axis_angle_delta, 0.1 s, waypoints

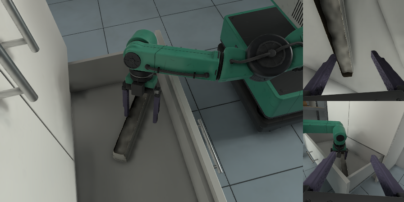R 450 -186 318, 67 73 -17, 74 -68 1, 80. L 596 106 76, 17 30 -94, -87 50 0, 80. Camera 620 525 741, -8 -57 -82, -97 23 -6

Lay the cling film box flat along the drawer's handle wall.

right position: 0.0 0.0 0.0; rotation: -0.70 -0.71 -0.05 0.1
left position: 0.1 -1.6 0.0; rotation: -0.89 -0.41 0.21 0.3
